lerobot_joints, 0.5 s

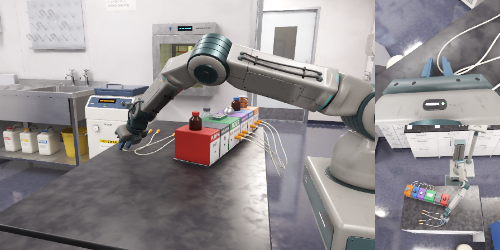R joints -8 69 -42 70 -113 -16 157, 805 -238 872, 57 -38 -73, -55 -83 0, 22. Torso joints 543. Base. Camera 319 667 1203, 24 -94 -24, -97 -25 1
{"j1.pos": -8.1, "j2.pos": 69.5, "j3.pos": -42.4, "j4.pos": 70.4, "j5.pos": -113.3, "j6.pos": -15.8, "j7.pos": 157.1, "grip.pos": 20, "t1.pos": 543.3, "forward.pos": 0.0, "left.pos": 0.0, "turn_left.pos": 0.0}

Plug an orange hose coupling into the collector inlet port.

{"j1.pos": -7.7, "j2.pos": 70.0, "j3.pos": -41.5, "j4.pos": 70.3, "j5.pos": -112.5, "j6.pos": -14.8, "j7.pos": 156.2, "grip.pos": 0, "t1.pos": 543.2, "forward.pos": -0.1, "left.pos": 0.0, "turn_left.pos": 0.0}
